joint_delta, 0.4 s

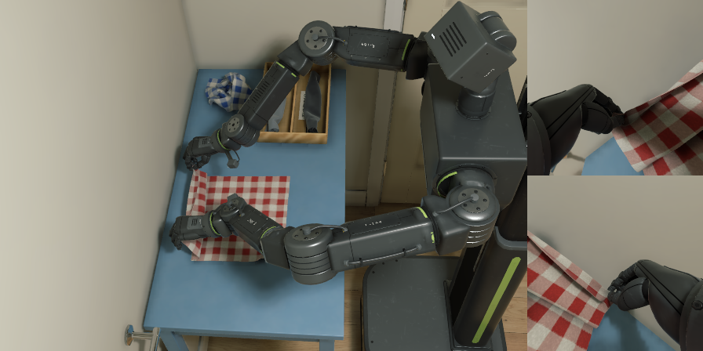R joints 90 22 -124 71 -150 38 -81, 708 -136 848, 30 0 -95, 95 -1 30, 0, tips 13 40 102, 18 50 106, 3 46 104, -10 43 102, -24 44 91. L joints 89 20 -123 74 19 -44 108, 707 98 861, 41 0 -91, -91 0 -41, 0, tips 15 -39 103, 19 -47 106, 3 -43 105, -10 -39 103, -23 -41 92. Torso joints 696. Base. Camera 338 872 2154, 11 -60 -79, -99 -8 -8

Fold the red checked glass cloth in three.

R477491493486519492490500t502512494i500487495m501498499l500500500 L442509513510390464563500t498495498i498507497m500501499r500500500l500500500 B500500500
